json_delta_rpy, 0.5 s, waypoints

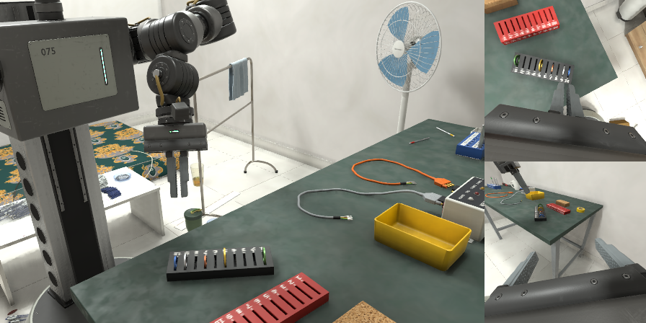R 416 -415 111, 85 44 -29, 52 -80 30, 110. L 623 -99 142, 30 -30 -90, -73 -69 -1, 7. Camera 1131 -506 469, -60 70 -39, 76 65 -3

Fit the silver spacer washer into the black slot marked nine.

{"right": {"position": {"x": 0.1, "y": 0.1, "z": 0.0}}, "left": {"position": {"x": -3.5, "y": 2.3, "z": 4.4}, "rotation": {"roll": 0.1, "pitch": 0.4, "yaw": 0.0}, "grip": 0.08}}
